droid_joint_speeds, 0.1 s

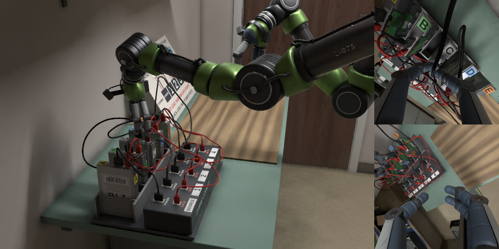R joints 22 5 137 61 -102 138, 471 -223 309, 27 27 -92, -52 -76 -38, 31, tips 0 -25 145, 12 24 147, -12 24 147. L joints -17 51 49 20 -74 144, 731 -9 193, -10 10 -99, 60 -79 -14, 12, tips 0 3 143, 12 -11 143, -12 -42 147. Torso joints 722. Base. Camera 329 954 690, 24 -87 -43, -97 -25 -2

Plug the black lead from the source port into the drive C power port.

[0.00, 0.00, 0.00, 0.00, 0.00, 0.00, 0.75, 0.000, 0.000, 0.000, 0.000, 0.000, 0.000, 0.000, 0.000, 0.000, 0.00, 0.00, -0.04, 0.00, 0.04, -0.01, 1.00, 0.000, 0.000, 0.000, 0.000, 0.000, 0.000, 0.000, 0.000, 0.000, 0.000, 0.000, 0.000, 0.00]
